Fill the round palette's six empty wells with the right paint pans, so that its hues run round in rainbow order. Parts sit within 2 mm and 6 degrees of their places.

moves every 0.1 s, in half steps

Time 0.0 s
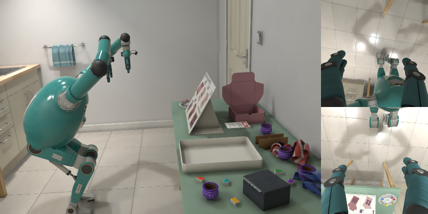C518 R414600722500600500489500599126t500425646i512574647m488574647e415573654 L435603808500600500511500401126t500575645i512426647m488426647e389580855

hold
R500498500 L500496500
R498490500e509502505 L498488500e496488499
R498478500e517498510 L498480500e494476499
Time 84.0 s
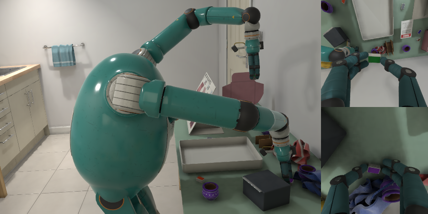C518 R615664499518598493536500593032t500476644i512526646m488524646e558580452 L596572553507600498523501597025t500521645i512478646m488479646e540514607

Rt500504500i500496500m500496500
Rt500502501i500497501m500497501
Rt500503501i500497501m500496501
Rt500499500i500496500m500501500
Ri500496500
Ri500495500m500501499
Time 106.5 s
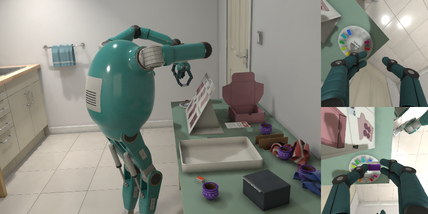C518 R537624741500600496400500499025t500478645i512520646m488520647e560561673 L527615784503600501433502574034t500526645i512475647m488475647e455533788

R492578582 L422418560497488503500
R493578577504500498500e443540562 L422416560500488503500
R494578570e440540557 L422418560500488503500
R493578562e434544552 L420420559497490503500
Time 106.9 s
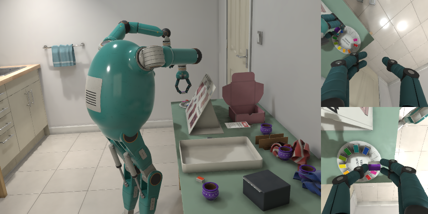C518 R535641758500600497400500499025t500478645i512520646m488520647e547570687 L510597798502600500426501567034t500526645i512475647m488475647e435525793

R494578545e438544540 L423422556497490503500
R499570530e450538526 L428428552500490503500
R501552514e469528513 L443446541500492503500
R501530506e485518503 L460462529500494503500
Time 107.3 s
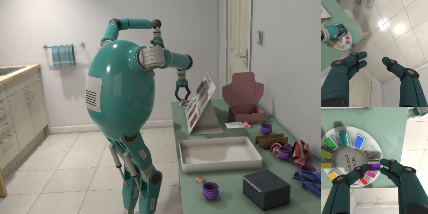C518 R534656765500600497400500499025t500478645i512520646m488520647e535579694 L494582809501600499422501562034t500526645i512475647m488475647e421521793

R502512501e496508499 L480480515500496503500
Re500502497 L495496503
hold
R500500500
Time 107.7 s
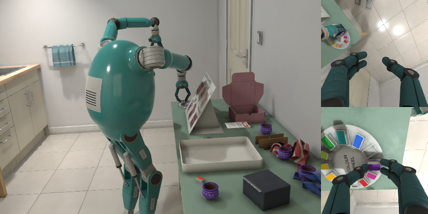C518 R535658765500600498400500499025t500478645i512520646m488520647e535580694 L492579811500600499421500561034t500526645i512475647m488475647e420520793

hold
R500500503502500501500
R501502506
R501504506503500500500
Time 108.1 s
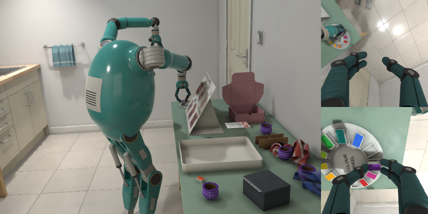C518 R535658766500600499400500499025t500478645i512520646m488520647e534580695 L492579811500600499421500561034t500526645i512475647m488475647e420520793

R501506506503500500500
R503510503
R500514500
R500514500
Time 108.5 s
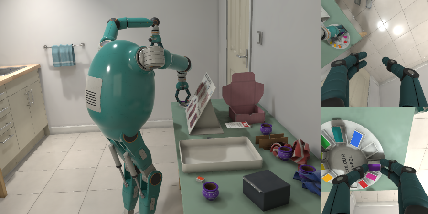C518 R535661766500600500400500499025t500478645i512520646m488520647e533581695 L492579811500600499421500561034t500526645i512475647m488475647e420520793

R500514500
R499512502
R499510502
hold
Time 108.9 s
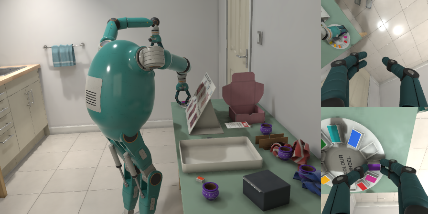C518 R535663767500600500400500499025t500478645i512520646m488520647e531583695 L492579811500600499421500561034t500526645i512475647m488475647e420520793

Rt500508497i500494498m500494498
Rt500503499i500498499m500498499
Rt500499500i500501500m500501500
Rt500498500i500502500m500502500
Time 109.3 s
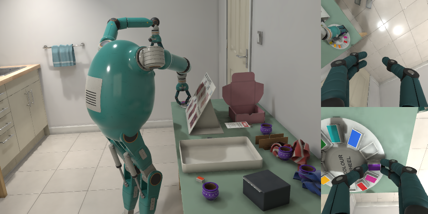C518 R535663767500600500400500499027t500477645i512521646m488521646e531583695 L492579811500600499421500561034t500526645i512475647m488475647e420520793

Rt500497500i500503500m500504500
Rt500497500i500503500
hold
hold
Rm500501500
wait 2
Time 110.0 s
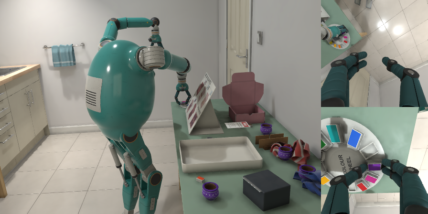C518 R535663767500600500400500499034t500474645i512525646m488525646e531583695 L492579811500600499421500561034t500526645i512475647m488475647e420520793

R500490500t500497500i500504500m500504500
R501478498
R503466500t500497500m500503500
R501458498
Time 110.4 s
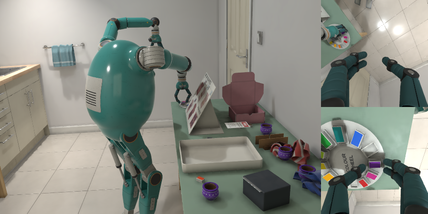C518 R535659766500600500400500499040t500471645i512528646m488528647e534581695 L492579811500600499421500561034t500526645i512475647m488475647e420520793

R501442498500502500500
R503426497
R505402491499502502500e537442487
R510382485499502502500e541428482
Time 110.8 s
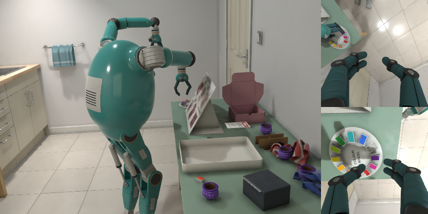C518 R536642766500600500400500500041t500470645i512528646m488529647e541571692 L492579811500600499421500561034t500526645i512475647m488475647e420520793

R513376477499504502500e542428475
R518378468499504502500e540434468
R524384458499506502500e542438459
R531388447500506500500e544440450
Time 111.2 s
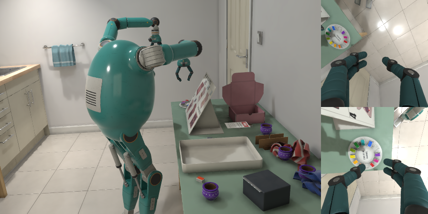C518 R539615759500600501400500504041t500470645i512528646m488529647e551556685 L492579811500600499421500561034t500526645i512475647m488475647e420520793

R536400434499508502500e547448440
R542410424499510502500e547452430
R547428412497510500500
R552438403499510502500
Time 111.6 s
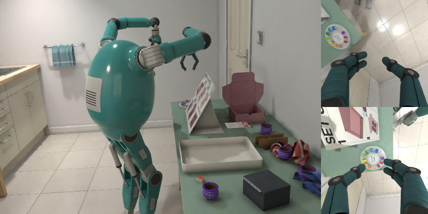C518 R548595742500600501401500510041t500470645i512528646m488529647e561545669 L492579811500600499421500561034t500526645i512475647m488475647e420520793

R554452397499512502500
R555464392497514500500
R553478388497514500500e529484389
R555486387499514502500
